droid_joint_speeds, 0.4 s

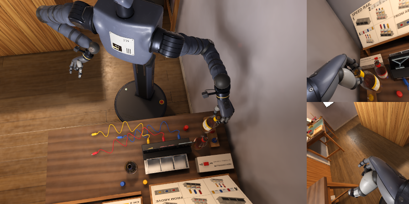R joints -15 67 -73 139 -37 -102 -145, 220 -333 164, 82 3 -57, -20 -92 -35, 53, tips 15 0 124, 15 93 125, 6 43 74, -10 40 66, -22 39 59. L joints -46 26 70 133 49 -76 28, 234 565 313, 16 -2 -99, -66 -74 -9, 18, tips 15 -30 124, 22 -63 126, 4 -62 126, -12 -55 122, -28 -57 109. Torso joints 924. Base. Camera 639 341 1350, -33 -11 -94, -36 93 2

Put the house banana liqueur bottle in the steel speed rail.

[0.00, 0.01, 0.00, 0.00, 0.01, 0.02, 0.01, 0.45, 0.000, 0.000, 0.000, 0.000, 0.000, 0.000, 0.000, 0.000, 0.000, 0.000, 0.000, 0.000, 0.000, 0.000, 0.000, 0.19, 0.49, -0.14, -0.58, 0.00, 0.08, -0.02, 0.97, 0.000, 0.000, 0.000, 0.000, 0.000, 0.000, 0.000, 0.000, 0.000, 0.000, 0.000, 0.000, 0.000, 0.000, 0.000, 0.000, 0.000, 0.000, 0.000]
